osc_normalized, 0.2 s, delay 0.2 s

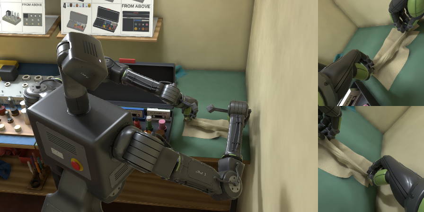R 574 -259 862, 3 1 -100, 93 36 3, 0, tips 15 45 122, 22 56 125, 5 55 124, -12 52 122, -28 54 109. L 528 -81 863, 3 -1 -100, -100 9 -3, 0, tips 16 -46 121, 22 -58 125, 4 -55 123, -13 -53 122, -28 -55 110. Base. Camera -544 -718 1953, 62 46 -63, 57 -82 -4

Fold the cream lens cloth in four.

[0.006, 0.002, -0.030, 0.000, 0.000, 0.000, 1.00, 0.000, 0.000, 0.000, 0.000, 0.000, 0.000, 0.000, 0.000, 0.000, 0.000, 0.000, 0.000, 0.000, 0.000, 0.000, 0.011, 0.001, -0.031, 0.000, 0.000, 0.000, 1.00, 0.000, 0.000, 0.000, 0.000, 0.000, 0.000, 0.000, 0.000, 0.000, 0.000, 0.000, 0.000, 0.000, 0.000, 0.000, 0.000, 0.000, 0.000]
